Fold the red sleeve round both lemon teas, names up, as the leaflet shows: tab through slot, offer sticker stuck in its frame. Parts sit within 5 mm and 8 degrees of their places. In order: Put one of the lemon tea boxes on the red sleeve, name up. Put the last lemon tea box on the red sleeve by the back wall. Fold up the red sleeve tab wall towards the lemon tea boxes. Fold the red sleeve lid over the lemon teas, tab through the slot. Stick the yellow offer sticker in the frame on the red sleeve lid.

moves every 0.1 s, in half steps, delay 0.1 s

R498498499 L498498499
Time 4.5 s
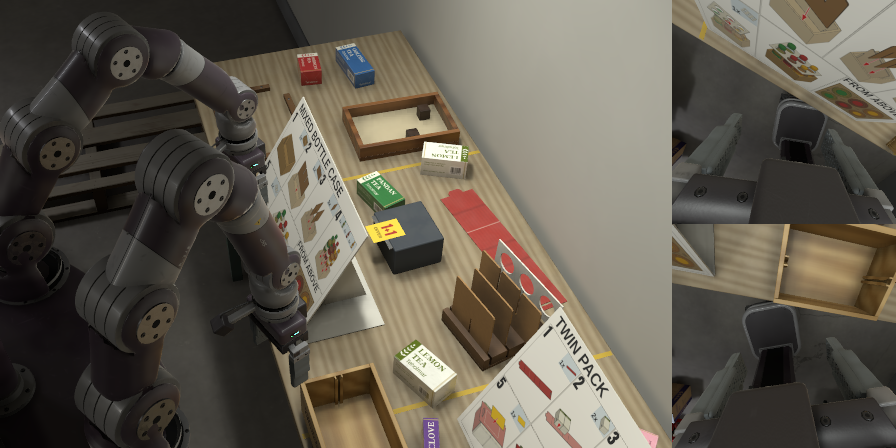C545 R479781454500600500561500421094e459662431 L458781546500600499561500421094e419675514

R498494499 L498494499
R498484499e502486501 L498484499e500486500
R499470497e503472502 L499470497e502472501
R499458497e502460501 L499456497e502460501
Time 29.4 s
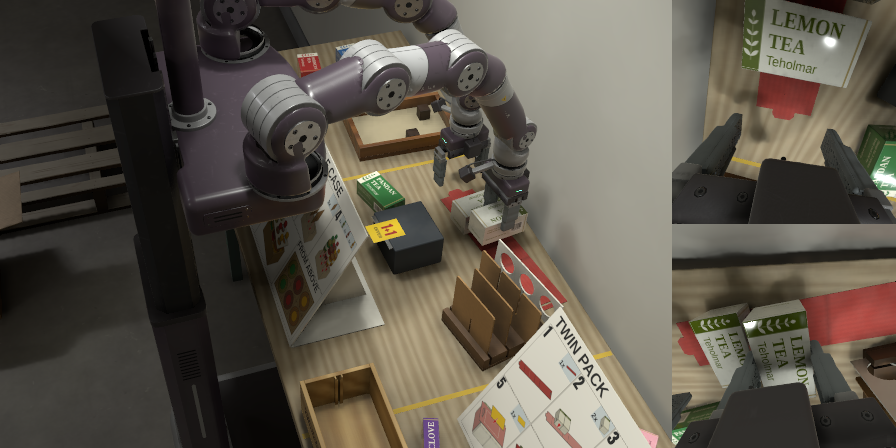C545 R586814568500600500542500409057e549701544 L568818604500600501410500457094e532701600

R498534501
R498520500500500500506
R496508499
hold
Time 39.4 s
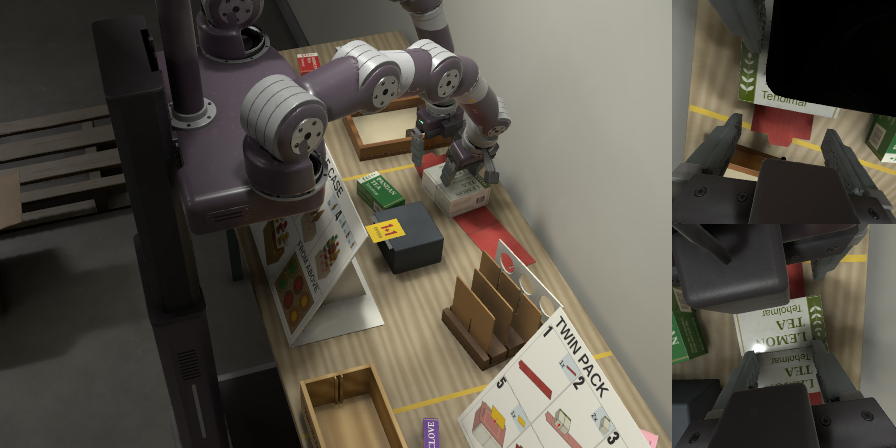C545 R568814602485595529589500546063e541710553 L557819622500600499411500454094e528697614

R541484411480500489529 L505474481
R544496406480500489500 L508482477500500502497
R545508404482500491500 L509490482
R545512404484500492500 L505494489500500500497
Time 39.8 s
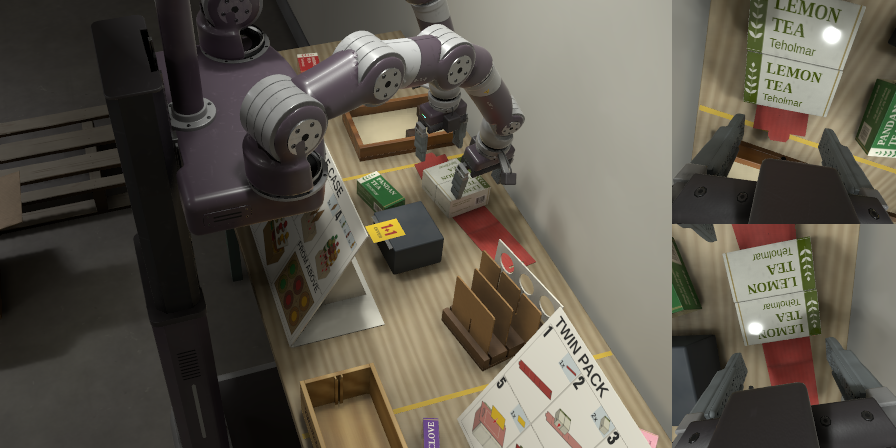C545 R577810586491598518589500546093e545702548 L558813618500600500411500454088e529692611

R546514406485502492500
R544516408487502493500 L496498499500500500497
R544518408487500495500
R544518408487500495500
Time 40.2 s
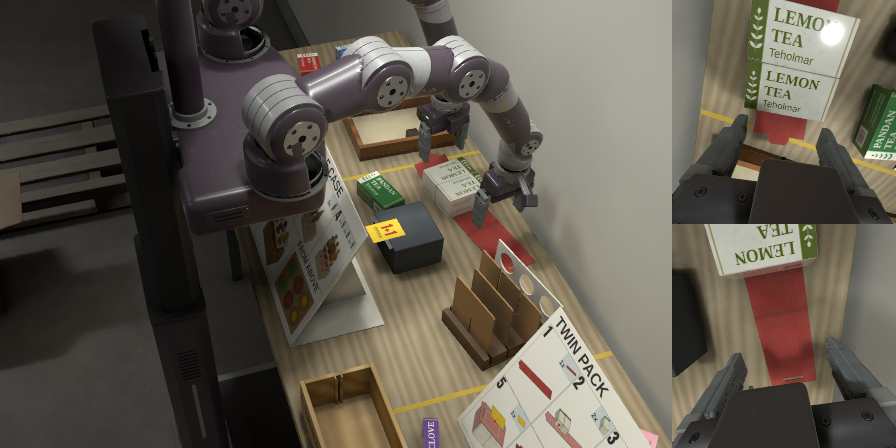C545 R586813567496600508589500546093e550703540 L559813617500600500411500454082e529692610

R539514419489500493500
R529512435493500494500
R518506459495500497500
R507502481 L498498500
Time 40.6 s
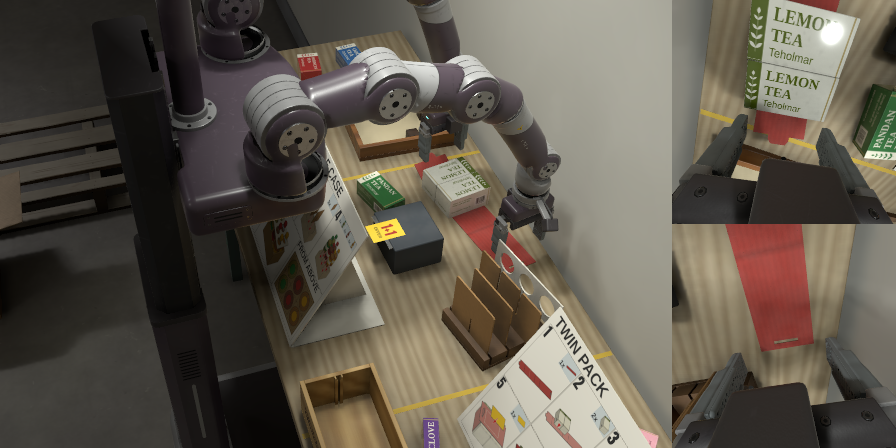C545 R595817551499600501589500546093e553707532 L559813617500600500411500454082e529692610

R500498494
hold
hold
R502524492 L506508485
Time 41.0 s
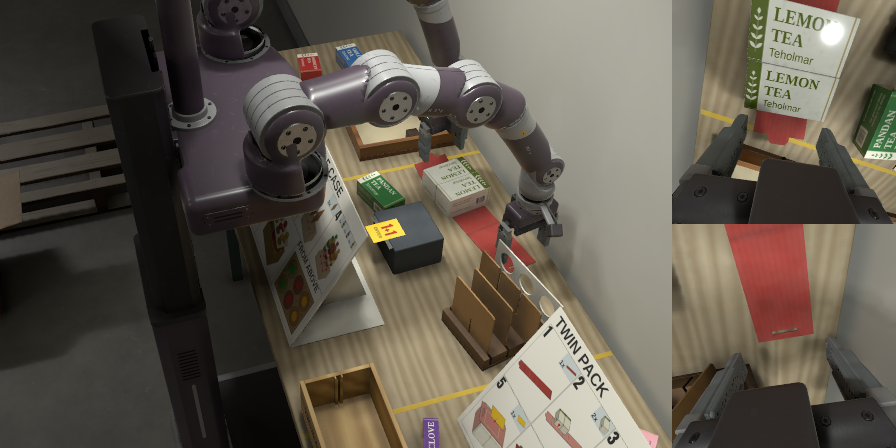C545 R596817549500600500589500546093e554707531 L559813617500600500411500454082e529692610

R507546487500502500500 L514516470
R507554487 L514520468
R504546491 L510520476
R499538496 L506520485
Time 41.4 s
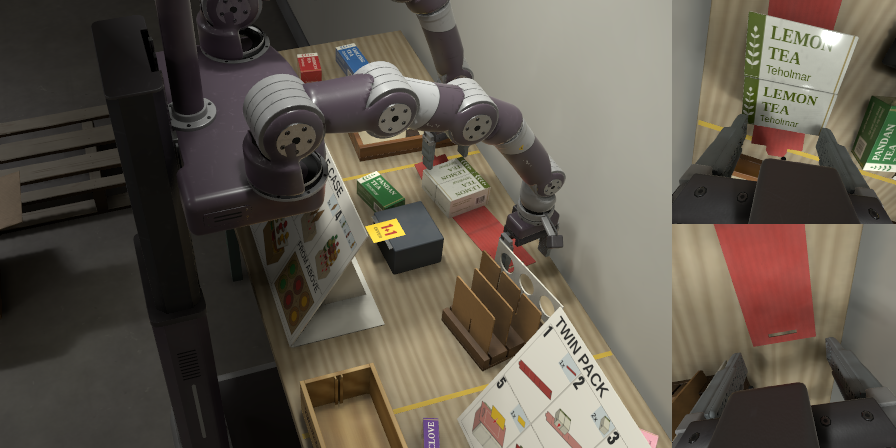C545 R597825547499600500589501545093e553717530 L562816613500600500411500454082e530695607

R499528498 L501516494
R498514500 L498510500
hold
hold
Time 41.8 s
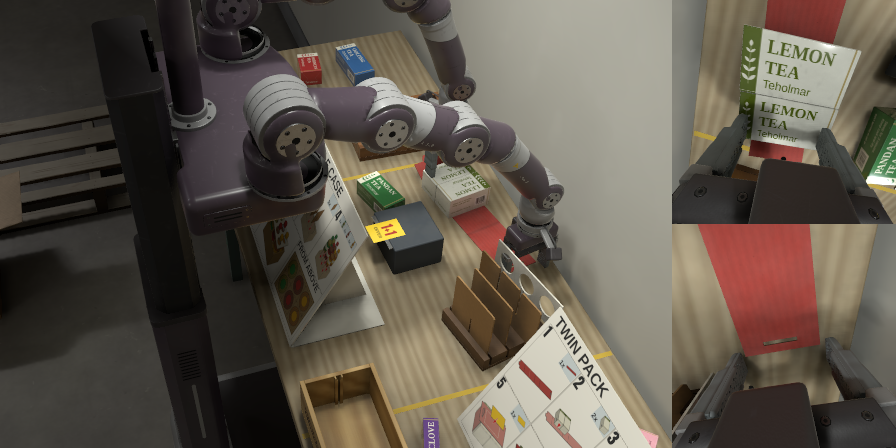C545 R598831547500600500589500545093e551725528 L563819611500600500411500454082e530699606

R496502499500500500497
hold
R498502500500500500497
hold
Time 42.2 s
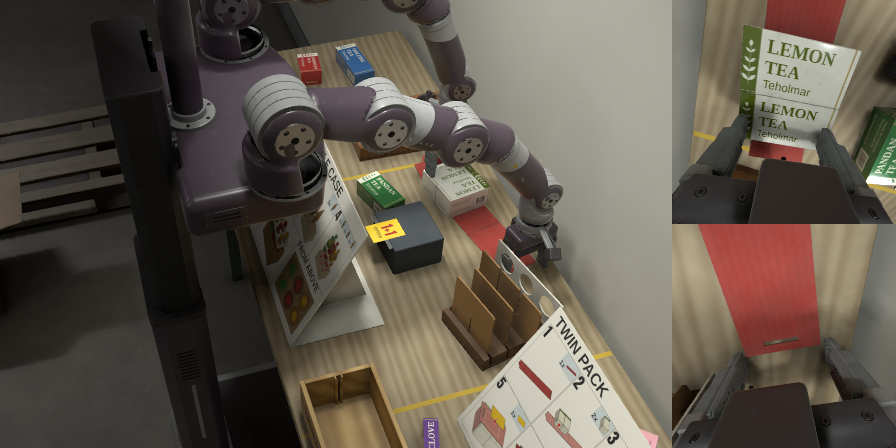C545 R598831547500600500589500545090e551726528 L563819611500600500411500454082e530699606

R496502499500500500497
hold
R496502499500500500497
hold
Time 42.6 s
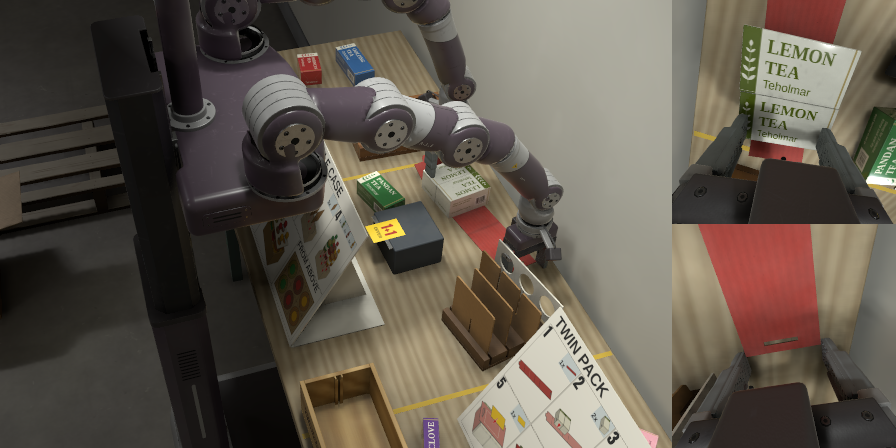C545 R598831547500600500589500545084e551726528 L563819611500600500411500454082e530699606

R496500499
R496492499
R496480501
R497460503
R496444507
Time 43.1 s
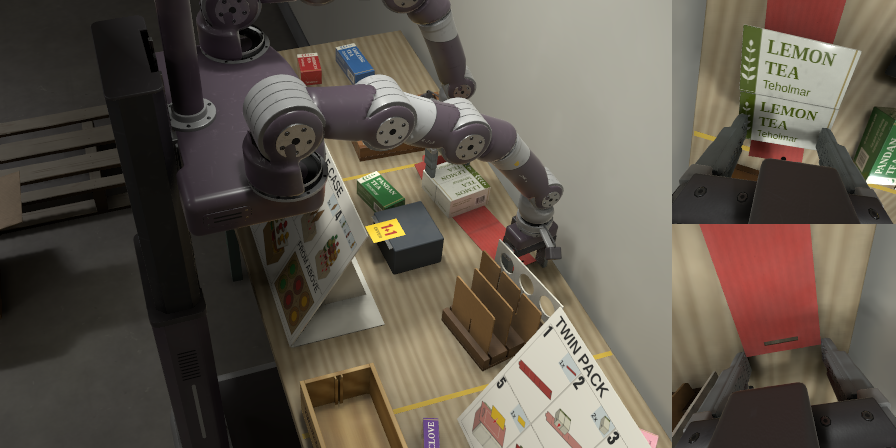C545 R598829547500600500589500545083e552723529 L563819611500600500411500454082e530699606

R492428515
R486416521
R482410532e504402526 Le502506500
R477412542
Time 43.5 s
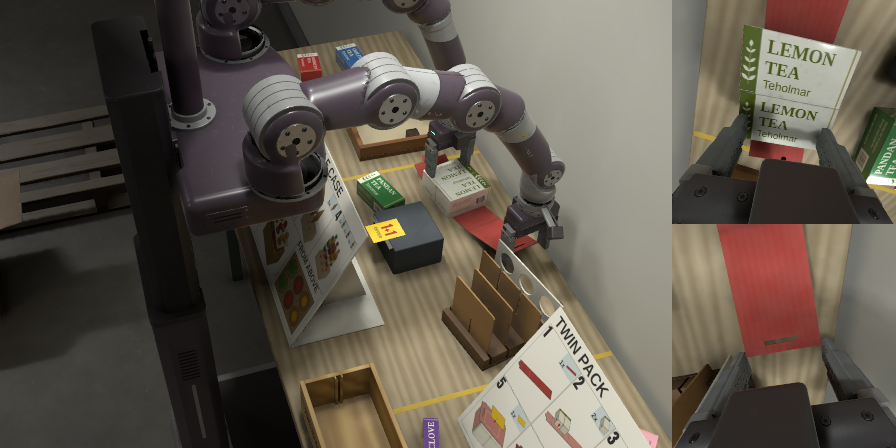C545 R597816549501600500589499545084e554706531 L563819611500600500411500454082e530699606

R475416551
R471426557
R467434564
R464442569
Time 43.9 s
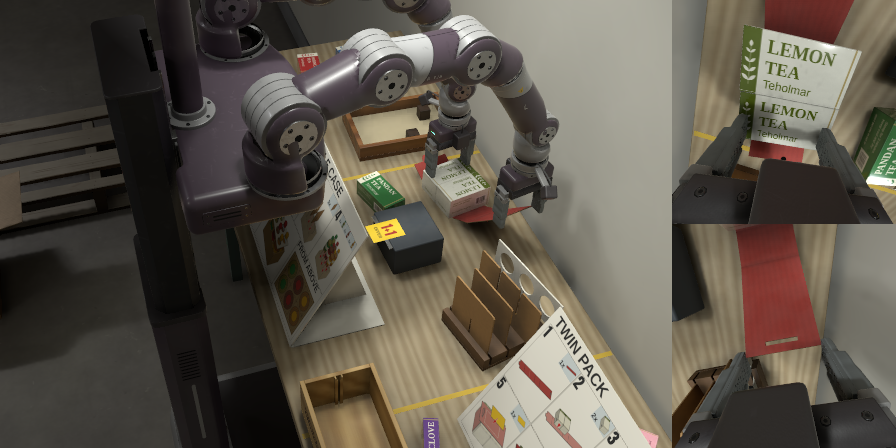C545 R592799559501600500589499545084e552689538 L563819611500600500411500454082e531699606

R464454567
R467466564
R474478555
R479484544
